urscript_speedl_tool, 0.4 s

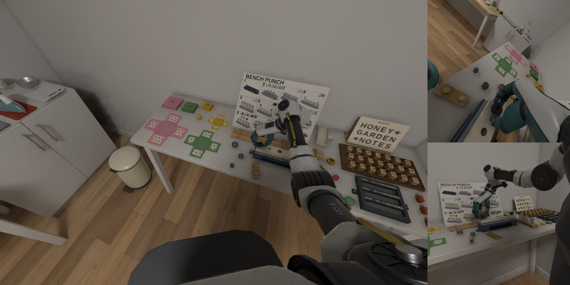R 226 636 514, 0 100 0, -97 0 23, 25, tips 15 26 124, 24 66 126, 6 66 125, -10 41 66, -21 39 60. Base. Camera 1517, 0 77 64, 100 0 0

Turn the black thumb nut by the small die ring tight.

speedl(in_tool([0.000, -0.001, 0.001, 0.00, 0.01, 0.15]), a=5)
rq_move(236)
set_thumb([0.001, 0.025, -0.006])
set_index([-0.002, -0.013, -0.004])
set_middle([0.000, -0.014, -0.004])
set_ring([0.000, 0.000, -0.003])
set_little([0.000, 0.000, -0.003])
set_base([0.000, 0.000, 0.000])
